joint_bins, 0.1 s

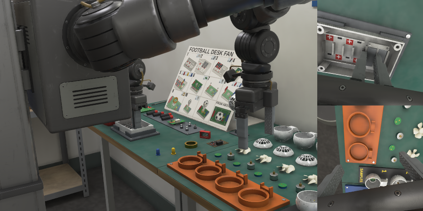R joints 110 36 -114 131 -71 5 -109, 410 -240 151, 0 0 -100, 93 37 0, 110. L joints 95 58 -123 131 -66 -16 -18, 354 364 32, 0 0 -100, 6 -100 0, 15. Torso joints 727. Base. Camera -164 -937 469, 41 87 -25, 90 -44 -6

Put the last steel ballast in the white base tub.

128 128 128 128 128 128 128 255 128 128 128 128 128 128 128 70 128 128 128 128
